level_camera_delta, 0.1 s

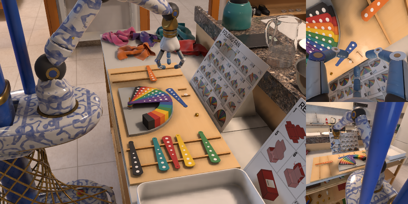R 64 654 1364, 0 100 0, 85 0 53, 45, tips 0 -31 133, 26 15 133, -27 15 133. Base. Camera 1573, -1 52 85, 100 2 0

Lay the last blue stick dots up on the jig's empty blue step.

R505512478499538500501t500500500i500500500m500500500 B500500500
